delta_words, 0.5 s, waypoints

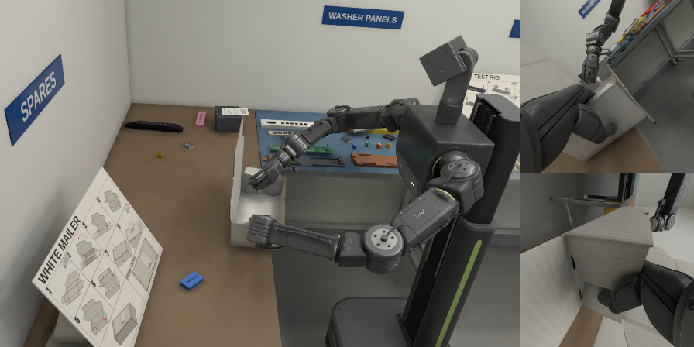R 50 864 1378, -81 59 5, -6 0 -100, 0, tips 15 35 102, 19 47 103, 7 45 102, -10 64 102, -23 65 91. L 83 870 1096, 2 96 29, -3 29 -96, 10, tips 13 -30 103, 18 -52 105, 4 -54 104, -11 -54 102, -23 -57 91. Base. Camera 1709, 4 51 86, 100 -8 0

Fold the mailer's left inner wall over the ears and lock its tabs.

R down 1 near 4 tipaway 0t506519490i499494498m498489493r500500500l500500500 L near 3 tipaway 1 ccw 1 close 10t503477489i499511496m500503499r500502499l500502500 B500605501
